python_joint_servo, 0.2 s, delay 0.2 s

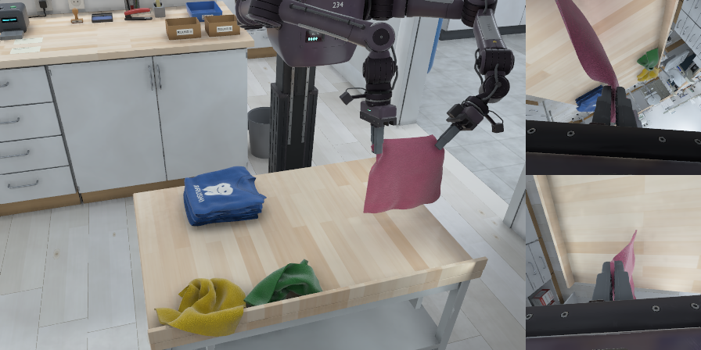R joints 110 10 -112 79 -70 8 70, 588 -19 1048, 26 0 -97, -97 0 -26, 3. L joints 96 55 -109 84 -38 39 14, 589 174 1031, 14 -74 -65, 82 -29 50, 6. Torso joints 781. Base. Camera 1559 -629 1713, -79 24 -56, 28 96 2
right.servo_j([1.919, 0.171, -1.947, 1.376, -1.226, 0.148, 1.218])
right.gripper.move(0.003)
left.servo_j([1.672, 0.960, -1.894, 1.472, -0.660, 0.682, 0.247])
left.gripper.move(0.006)
torso.move(0.781)
base.move(0.000, 0.000, 0.000)

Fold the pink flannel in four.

right.servo_j([1.915, 0.171, -1.947, 1.376, -1.225, 0.146, 1.222])
right.gripper.move(0.000)
left.servo_j([1.669, 0.959, -1.895, 1.469, -0.659, 0.682, 0.247])
left.gripper.move(0.007)
torso.move(0.782)
